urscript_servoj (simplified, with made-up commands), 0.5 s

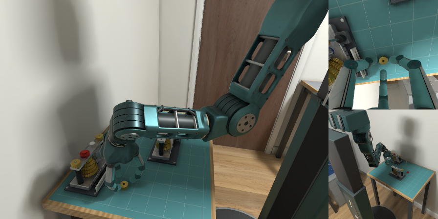R joints -31 16 88 -38 -89 -113, 467 152 35, 0 0 -100, -76 65 0, 35, tips 0 -25 153, 22 13 153, -22 13 153. Torso joints 723. Base. Camera 287 497 461, 16 -87 -47, -98 -20 3
servoj([-0.5379, 0.2730, 1.5361, -0.6571, -1.5538, -1.9752])
rq_move(195)
set_thumb([0.000, -0.025, 0.153])
set_index([0.022, 0.013, 0.153])
set_middle([-0.022, 0.013, 0.153])
set_torso([0.723])
set_base([0.000, 0.000, 0.0000])

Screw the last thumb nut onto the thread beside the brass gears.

servoj([-0.5368, 0.2670, 1.4929, -0.6562, -1.5117, -1.9447])
set_thumb([0.000, -0.025, 0.152])
set_middle([-0.022, 0.013, 0.152])
set_base([0.000, 0.000, -0.0002])
